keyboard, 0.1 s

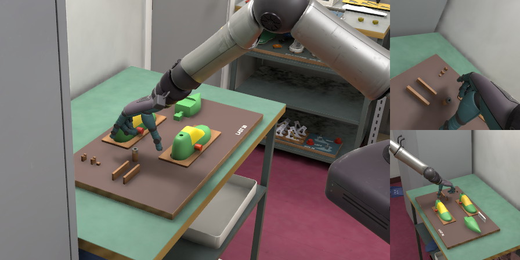R -111 707 1253, -5 100 2, -95 -5 32, 87, tips 16 -18 121, 17 110 122, 5 58 103, -12 61 108, -26 79 106. Camera 784, 3 47 88, 100 -6 0

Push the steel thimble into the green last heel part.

> x15 thumb -1 1 0 middle 0 0 1 little 0 0 -7
